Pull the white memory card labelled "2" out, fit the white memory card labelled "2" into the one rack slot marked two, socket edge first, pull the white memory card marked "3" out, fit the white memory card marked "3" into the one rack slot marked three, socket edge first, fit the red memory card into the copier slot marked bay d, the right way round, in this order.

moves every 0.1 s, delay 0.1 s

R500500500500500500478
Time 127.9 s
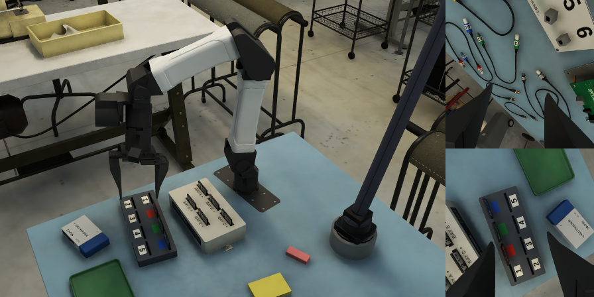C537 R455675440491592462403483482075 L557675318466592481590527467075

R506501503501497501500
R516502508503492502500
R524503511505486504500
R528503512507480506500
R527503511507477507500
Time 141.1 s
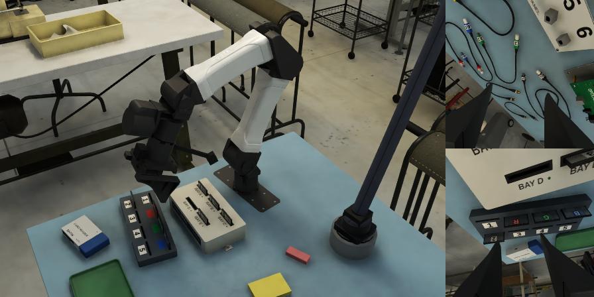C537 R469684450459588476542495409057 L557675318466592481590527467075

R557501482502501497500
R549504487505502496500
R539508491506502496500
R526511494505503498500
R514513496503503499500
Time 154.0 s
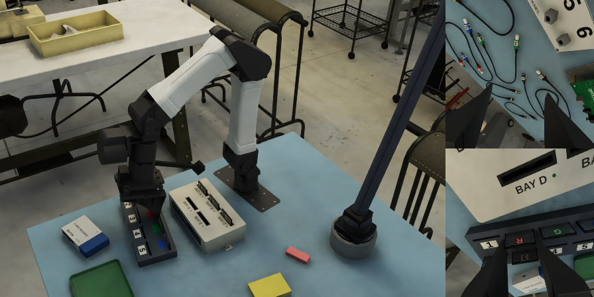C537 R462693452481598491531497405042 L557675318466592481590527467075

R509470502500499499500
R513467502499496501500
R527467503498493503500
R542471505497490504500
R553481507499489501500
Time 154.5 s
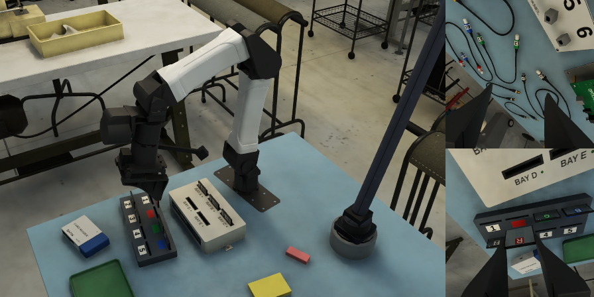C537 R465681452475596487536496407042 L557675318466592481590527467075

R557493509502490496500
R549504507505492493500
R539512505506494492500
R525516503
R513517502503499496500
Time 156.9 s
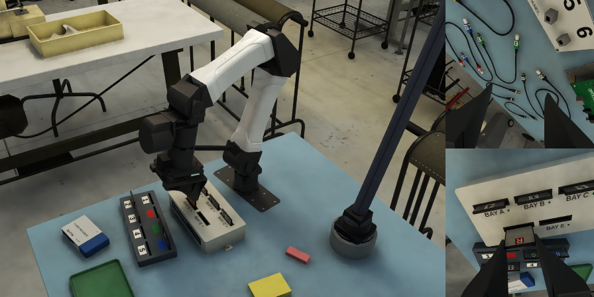C537 R484686454483598489547498412042 L557675318466592481590527467075

R499506500500501501500
hold
hold
hold
R498502499
R497504499
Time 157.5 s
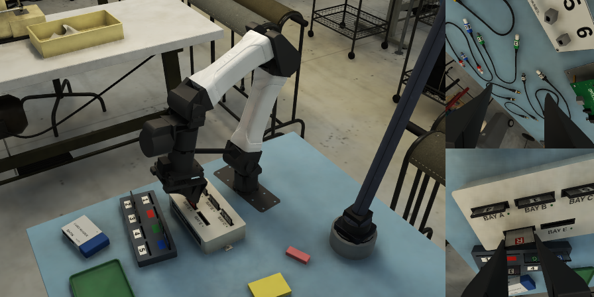C537 R484688454483598489547498412042 L557675318466592481590527467075

R497507499
R497510500
R499511501
R501510502501501500500
R503509503502500499500
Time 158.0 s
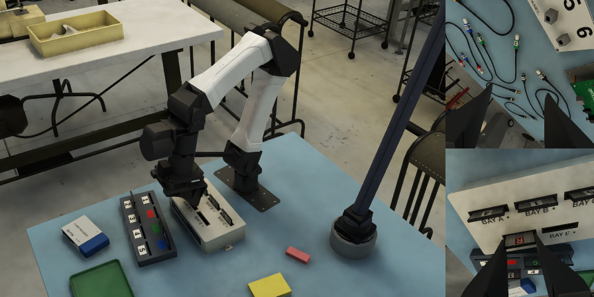C537 R484691454483598489547498412042 L557675318466592481590527467075

R504509505502501498500
R505510506503501497500
R506510507
R507508506
R507507506503500497500
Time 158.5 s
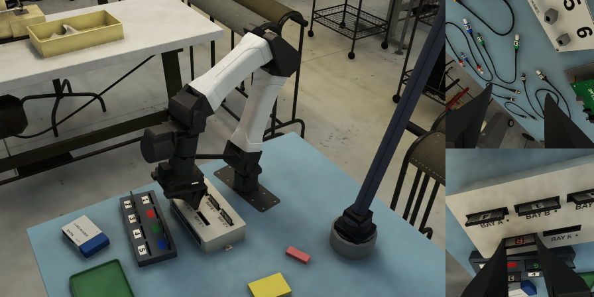C537 R484693455483598490546498411042 L557675318466592481590527467075

R506506505
hold
hold
R504502503502500498500
R503499500500500499500
R502497499500500499500
R500496498499500500500
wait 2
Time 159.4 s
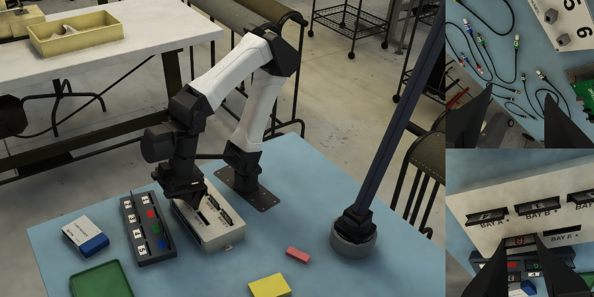C537 R484692454483598489547498412042 L557675318466592481590527467075

R501498499500500500510
hold
hold
hold
R501496501500501499523
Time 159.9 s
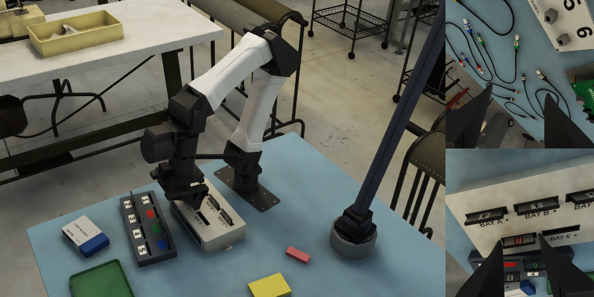C537 R484692454483598489548498412052 L557675318466592481590527467075

R504492503500501498500
R504484502500501499500
R503475501499501500500
R497468496496501504500
R489463492493501509500
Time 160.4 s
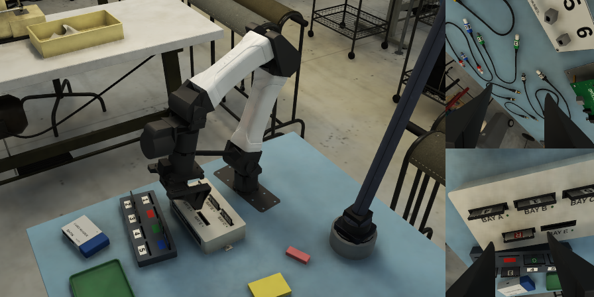C537 R483687453481597487547498412075 L557675318466592481590527467075

R484464488490501513500
R480468485489501516500
R481476486490501514500
R484485489493501511500
hold
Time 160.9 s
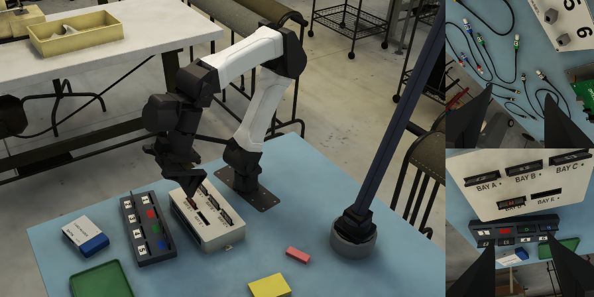C537 R478676449467591476548495412075 L557675318466592481590527467075

R493495495497501504500
hold
hold
hold
hold
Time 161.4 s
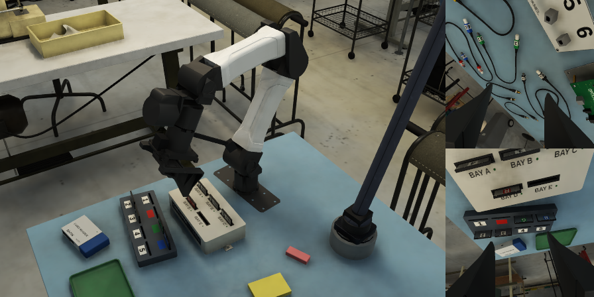C537 R477674448464590474548494412075 L557675318466592481590527467075

hold
hold
hold
hold
hold
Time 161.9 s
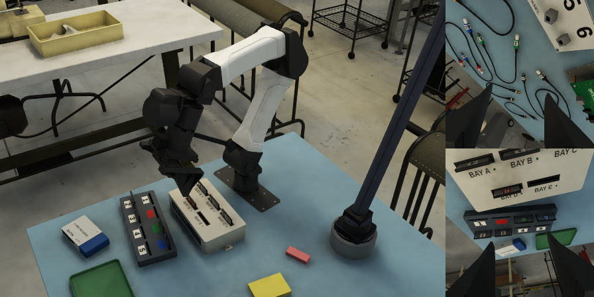C537 R477674448464590474548494412075 L557675318466592481590527467075

done
